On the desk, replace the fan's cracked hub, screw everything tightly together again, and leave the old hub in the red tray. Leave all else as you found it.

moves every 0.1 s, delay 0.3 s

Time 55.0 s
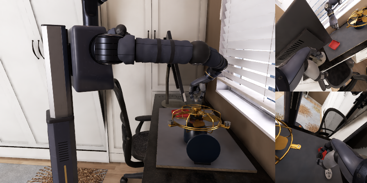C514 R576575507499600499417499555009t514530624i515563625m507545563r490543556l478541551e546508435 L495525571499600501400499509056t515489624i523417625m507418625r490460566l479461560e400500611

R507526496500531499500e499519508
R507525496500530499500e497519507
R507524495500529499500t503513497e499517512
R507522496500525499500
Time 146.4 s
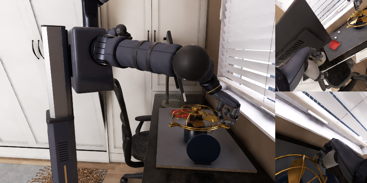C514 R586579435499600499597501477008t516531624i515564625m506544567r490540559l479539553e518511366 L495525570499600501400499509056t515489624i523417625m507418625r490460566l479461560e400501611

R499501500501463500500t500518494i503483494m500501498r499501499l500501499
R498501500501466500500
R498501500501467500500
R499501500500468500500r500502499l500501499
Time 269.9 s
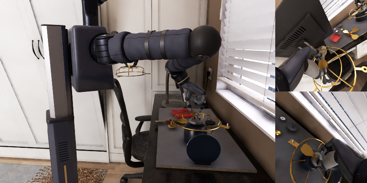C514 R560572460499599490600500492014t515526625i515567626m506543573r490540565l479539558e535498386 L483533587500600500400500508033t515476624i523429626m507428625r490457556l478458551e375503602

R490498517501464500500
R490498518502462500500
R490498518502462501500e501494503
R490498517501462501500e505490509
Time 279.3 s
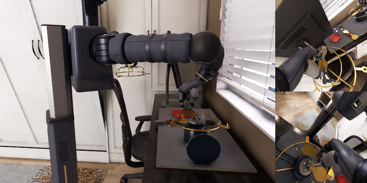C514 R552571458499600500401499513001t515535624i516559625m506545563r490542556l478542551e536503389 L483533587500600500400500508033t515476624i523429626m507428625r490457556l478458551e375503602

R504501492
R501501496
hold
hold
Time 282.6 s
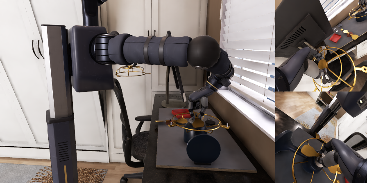C514 R559578450500600500401500516001t515536624i516559625m506545563r490542556l478542551e535506386 L483533587500600500400500508033t515476624i523429626m507428625r490457556l478458551e375503602

hold
R498501498
hold
R498501498
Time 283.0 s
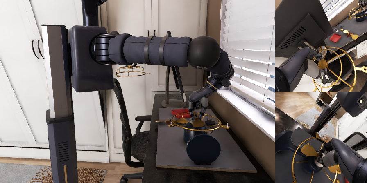C514 R559578450500600500401500516001t515535624i516559625m506545563r490542556l478542551e535506386 L483533587500600500400500508033t515476624i523429626m507428625r490457556l478458551e375503602

hold
hold
hold
hold
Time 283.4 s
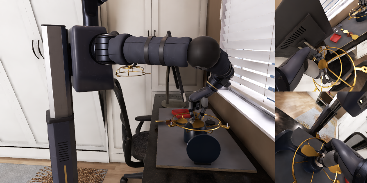C514 R559579450500600500401500516001t515535624i516559625m506545563r490542556l478542551e535507386 L483533587500600500400500508033t515476624i523429626m507428625r490457556l478458551e375503602

R498501497
hold
hold
hold
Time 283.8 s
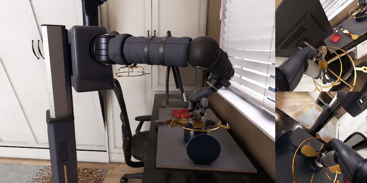C514 R559579450500600500401500516001t515536624i516559625m506545563r490542556l478542551e535507386 L483533587500600500400500508033t515476624i523429626m507428625r490457556l478458551e375503602

R498502498
R498504498
R498505498
R498505498
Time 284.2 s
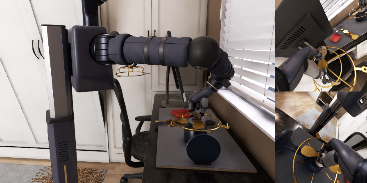C514 R559579450500600500401500516001t515536624i516559625m506545563r490542556l478542551e535507386 L483533587500600500400500508033t515476624i523429626m507428625r490457556l478458551e375503602

R497504498
hold
hold
hold
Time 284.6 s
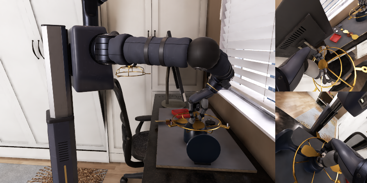C514 R559580450500600500401500516001t515535624i516559625m506545563r490542556l478542551e535507386 L483533587500600500400500508033t515476624i523429626m507428625r490457556l478458551e375503602

Rt501507498i501493498r500501500
Rt500501500i500500501r500500499
Rt500499500i500502500r500499500
Rt501498500i500503500r500499500
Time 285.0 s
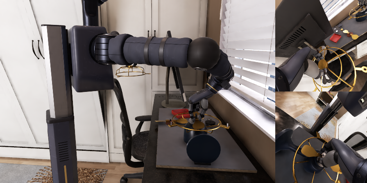C514 R559580450500600500401500516002t514535624i516559625m506545563r490542556l478542551e535507386 L483533587500600500400500508033t515476624i523429626m507428625r490457556l478458551e375503602

R498501498t501497499i500503499
Rt501492500i500507500m500500502r500499502l500499501
Rt500492500i499506500m500497504r500499504l501497503
Rt500495500i499505500m500499507r500499507l501498506
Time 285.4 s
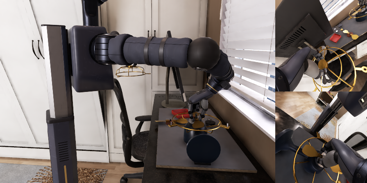C514 R559581449500600500401500516006t515532624i516562625m506545563r490541556l478542551e535507386 L483533587500600500400500508033t515476624i523429626m507428625r490457556l478458551e375503602

Rm500500506l500500504
Ri500500501m500500504l500500503
Ri500499500m500500502r500500502l500500502
Rm500500502r500500502
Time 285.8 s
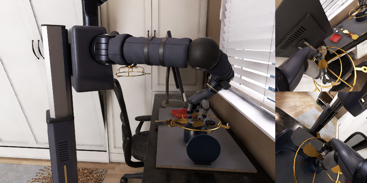C514 R559581449500600500401500516015t515525624i515569625m506543569r490540562l479540556e535507386 L483533587500600500400500508033t515476624i523429626m507428625r490457556l478458551e375503602

R498497499m500500502r500500502l500500502
R498492499m500500502e511499520
R498486499m500500502r500500501e512496521
R498481499m500501502l501499501
R497478503500503500500
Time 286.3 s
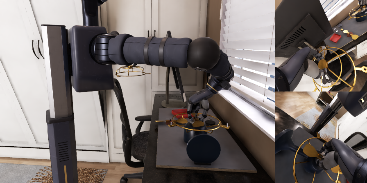C514 R559580449500600500401500516015t515525624i515568625m507543572r490540565l478540558e535506386 L483533587500600500400500508033t515476624i523429626m507428625r490457556l478458551e375503602

R494477510500508500500
R491479519500513500500
R488482527500519500500
R486488533500523500500e512498521
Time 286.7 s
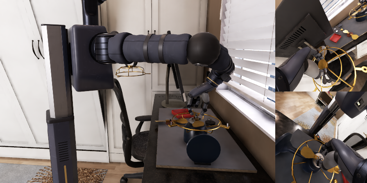C514 R559571451500600500402500520015t515525624i515568625m507543574r490540566l479539560e534503384 L483533587500600500400500508033t515476624i523429626m507428625r490457556l478458551e375502602

R485495537500526500500e512498521
R484501539500527500500e513502522
R484505540500527500500e514502525
R484512539500527500500
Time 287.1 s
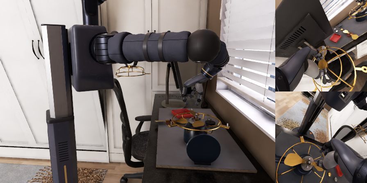C514 R554564464500600500412500548015t515525624i515568625m507544574r490540566l479539560e534501385 L483533587500600500400500508033t515476624i523429626m507428625r490457556l478458551e375502602

R485520537500526500500
R486528534501524499500
R486535532501523499500e516509532
R486538531500522499500
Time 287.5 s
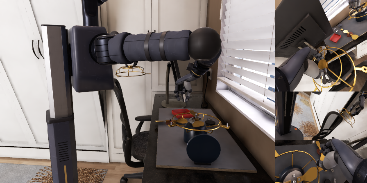C514 R548567481499600499438500579015t515525624i515568625m507544574r490540566l479539560e536501389 L483533587500600500400500508033t515476624i523429626m507428625r490457556l478458551e375503602

R486539531499522499500
R485537530499521499500
R485534527499519498500e513517543 Le526501513
R486530522500516498500e508529534
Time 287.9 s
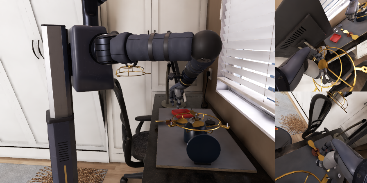C514 R543579494499600500465500594015t515525624i515568625m507544574r490540566l479539560e540502396 L483533587500600500400500508033t515476624i523429626m507428625r490457556l478458551e375502602

R487525517500513499500e505529528 Le526502513
R489519511500509500500e504521525
R491514507500506500500e503514520
R493508504500503499500
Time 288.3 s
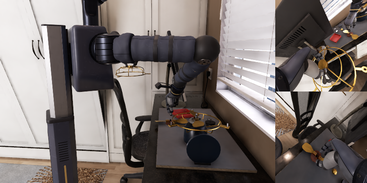C514 R538593506499600499492501600015t515525624i515568625m507544574r490540566l479539560e544506409 L483534588500600500400499508033t515476624i523429626m507428625r490457556l478458551e375502602

hold
hold
hold
hold
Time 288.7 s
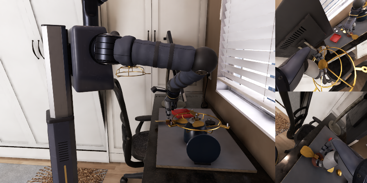C514 R537598510499600500503500600015t515525624i515568625m507544574r490540566l479539560e544514412 L483533587500600500400500508033t515476624i523429626m507428625r490457556l478458551e375503602

hold
hold
hold
hold
R494506498
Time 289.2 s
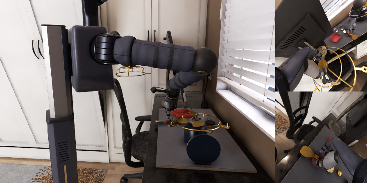C514 R537598510500600500503500600015t515525624i515568625m507544574r490540566l479539560e544514412 L483533587500600500400500508033t515476624i523429626m507428625r490457556l478458551e375503602

R494510498
R494515499499501501500
R494517499
R494514499
R494510498
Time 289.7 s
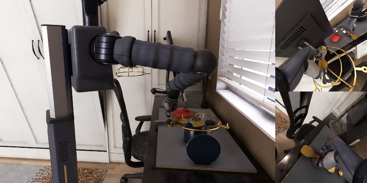C514 R537602510499600500504500600015t515525624i515568625m507544574r490540566l479539560e544517413 L483533587500600500400500508033t515476624i523429626m507428625r490457556l478458551e375503602

hold
hold
R494502499
hold
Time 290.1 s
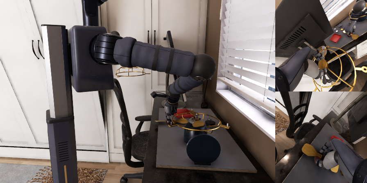C514 R537606510499600500504500600015t515525624i515568625m507544574r490540566l479539560e543520413 L483533587500600500400500508033t515476624i523429626m507428625r490457556l478458551e375503602

Rt500503500i500497500
Rt500504500i500496500
Ri500496500
Rt500503500i500496500
Rt500503500i500496500
Rt500503500i500496500
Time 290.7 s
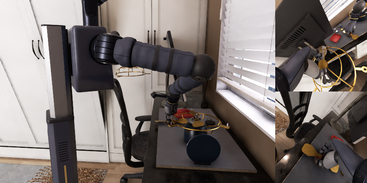C514 R537605510499600500504500600010t515529624i515565625m507544574r490540566l479539560e544520413 L483533587500600500400500508033t515476624i523429626m507428625r490457556l478458551e375503602

Rt500503500i500495500
Rt500503500i501495500
Rt500503500i500500499
Rt500499500i500498499
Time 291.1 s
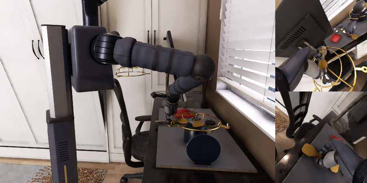C514 R537605510499600500504500600005t515532624i515561625m507544574r490540566l479539560e544520413 L483533587500600500400500508033t515476624i523429626m507428625r490457556l478458551e375503602

Rt500504499i501493498m500500499l500500499
Rt501510497i502487497m500500497r500500497l500500498
Rt501514495i502485495l501500497
Rm500500497r500500497
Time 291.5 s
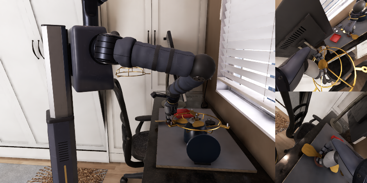C514 R537605510499600500504500600004t515533624i516559625m507544574r490540566l479539559e544520413 L483533587500600500400500508033t515476624i523429626m507428625r490457556l478458551e375503602

R493502498499500500500m500500497r500500497l501500497
Rt502513496m500500497r500500497
Rm500500497r500500497l500500498
Rm500500497r500500497l500500498
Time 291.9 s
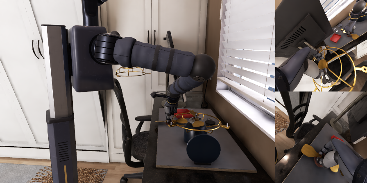C514 R537605510499600500505500600002t515534624i516557625m507544570r490540562l480539556e544520413 L483533587500600500400500508033t515476624i523429626m507428625r490457556l478458551e375503602

hold
Rm500500497r500501498l500501498
R494502498
R494499498m500500497r499501499
R494495498
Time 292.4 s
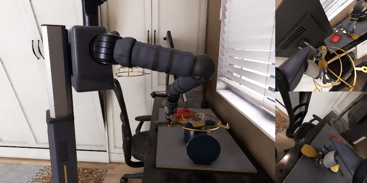C514 R537605510499600500505501600002t515534624i516557625m507544567r491539559l479539553e543520413 L483533587500600500400500508033t515476624i523429626m507428625r490457556l478458551e375503602

R494491498m500501498r499501499l500501499
R494488498
R494488498
R494492498r500502499l500501499
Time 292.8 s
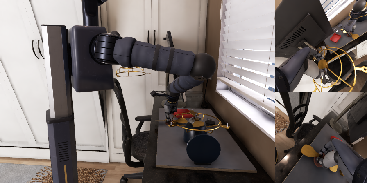C514 R537603510499600500505500600002t515534624i516557625m507544563r490540557l479540552e544519413 L483533587500600500400500508033t515476624i523429626m507428625r490457556l478458551e375503602

R495497499
hold
hold
hold
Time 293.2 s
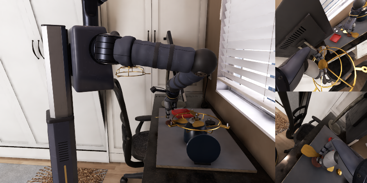C514 R537598510499600500505500600002t515534624i516557625m507545563r490542556l478542551e544515412 L483533587500600500400500508033t515476624i523429626m507428625r490457556l478458551e375503602

hold
hold
hold
R495502499
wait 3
R495497496
R497491492500500500500
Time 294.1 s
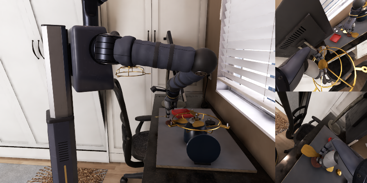C514 R537598511499600500505501600002t515534624i516557625m507545563r490543556l478542551e544515412 L483533587500600500400500508033t515476624i523429626m507428625r490457556l478458551e375503602

R500483484e501480497
R504475476e500471491
R508467469
R510462464499501500500
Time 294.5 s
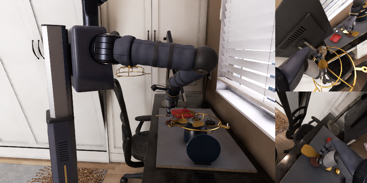C514 R538595509499600500505500600002t515534624i516557625m507545563r490543556l478542551e544513410 L483533587500600500400500508033t515476624i523429626m507428625r490457556l478458551e375503602

R512463459499502500500
R513471454499502500500e483487466
R515482449500502500500e481496468
R516493445499503500500
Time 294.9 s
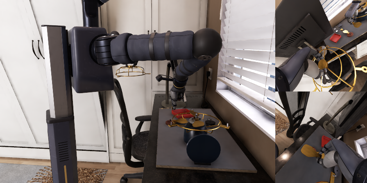C514 R545577493500600500507500600002t515534624i516557625m507545563r490543556l478542551e537498391 L483533587500600500400500508033t515476624i523429626m507428625r490457556l478458551e376504602

R513499447499504500500
R510501453499504500500
R507502462499503500500
R505501470499503500500
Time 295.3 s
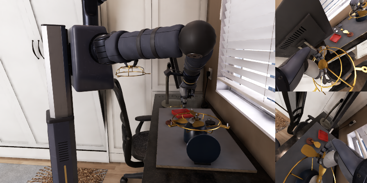C514 R552572473500600501511499599002t515534624i516557625m507545563r490543556l478542551e527498375 L483533587500600500400500508033t515476624i523429626m507428625r490457556l478458551e375502602

R502500480
R500501488499501500500
R499501494
hold
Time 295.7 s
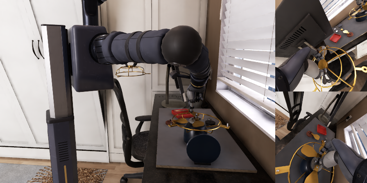C514 R556572457500600501516499599002t515534624i516557625m507545563r490543556l478542551e513503362 L483533587500600500400500508033t515476624i523429626m507428625r490457556l478458551e375502602

hold
hold
hold
hold
hold
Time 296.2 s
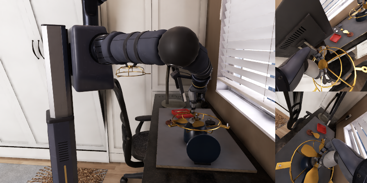C514 R556572456500600500516500599002t515534624i516557625m507545563r490543556l478542551e512503361 L483533587500600500400500508033t515476624i523429626m507428625r490457556l478458551e375502602

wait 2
R497506498
R496512497
R496513497
R497511498
R497507498
R497503498
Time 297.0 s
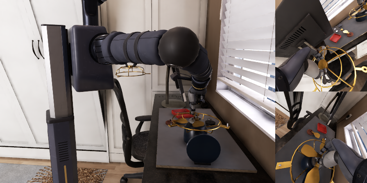C514 R556575456500600500516500599002t515534624i516557625m507545563r490543556l478542551e512503361 L483533587500600500400500508033t515476624i523429626m507428625r490457556l478458551e375502602

R498501498i502486495
R499501499
hold
R497501500
